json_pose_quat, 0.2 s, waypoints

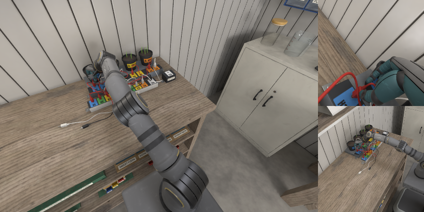R 720 118 86, 15 20 -97, 91 34 22, 9, tips 13 24 105, 13 55 105, 5 37 65. Base. Head -30 49. Camera 8 119 570, 57 -34 -75, -51 -86 0
{"arm": {"position": [0.720, 0.118, 0.086], "rotation": [0.008, 0.558, 0.820, 0.126], "gripper": 0.009, "thumb": [0.013, 0.024, 0.105], "index": [0.013, 0.055, 0.105], "middle": [0.005, 0.037, 0.065]}, "base": [0.000, 0.000, 0.000], "head": [-0.532, 0.849]}

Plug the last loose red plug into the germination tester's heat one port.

{"arm": {"thumb": [0.013, 0.025, 0.104], "index": [0.012, 0.055, 0.106], "middle": [0.005, 0.037, 0.063]}, "base": [0.000, 0.001, 0.000], "head": [-0.525, 0.849]}
